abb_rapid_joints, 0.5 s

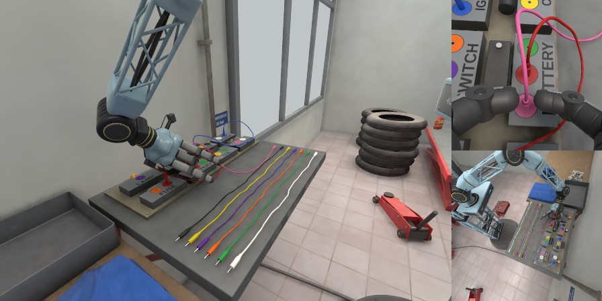R joints -21 67 -12 73 -32 66 -135, 805 -4 69, -15 -69 -71, -98 20 0, 14, tips 0 -20 158, 30 115 165, 0 17 159, -30 117 163. Torso joints 634. Base. Camera 416 526 378, 39 -84 -39, -92 -40 -5
MoveAbsJ [-20.5,66.9,-12.2,73.1,-31.5,66.0,-135.1], vmax, fine, tool0;
g_MoveTo 13.5;
Set_thumb [0.0,-19.7,157.8];
Set_index [30.3,115.3,164.5];
Set_middle [0.0,17.1,159.1];
Set_ring [-30.3,116.6,163.0];
Set_torso [633.8];
Set_base [0.0,0.0,0.0];

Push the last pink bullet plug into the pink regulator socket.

MoveAbsJ [-18.7,63.9,-10.3,75.4,-30.3,63.1,-136.5], vmax, fine, tool0;
g_MoveTo 23.4;
Set_thumb [0.0,-24.4,157.4];
Set_index [30.3,124.9,157.2];
Set_middle [0.0,22.0,159.9];
Set_ring [-30.3,124.7,156.9];
Set_base [0.1,0.0,0.0];
